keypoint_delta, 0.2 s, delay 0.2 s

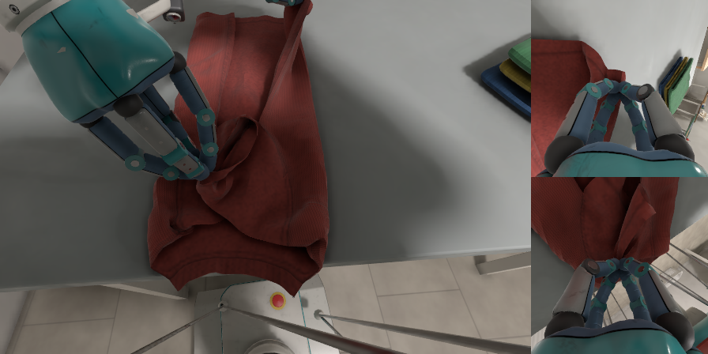R -63 183 119, 42 87 -26, 35 -42 -83, 0, tips 0 -8 123, 6 0 124, 0 5 124, -5 0 122. L 46 160 393, 67 72 18, 45 -58 67, 1, tips 0 7 124, 8 0 123, 0 -7 123, -8 0 124. Base. Head -8 60. Camera 236, 0 87 50, 100 0 0

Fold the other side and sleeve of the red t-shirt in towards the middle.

R499500500t500527478i463500462m500462461r533500468 L483514502514485495520481501t500470476i463500466m500536466r539500463 B500500500 E500499
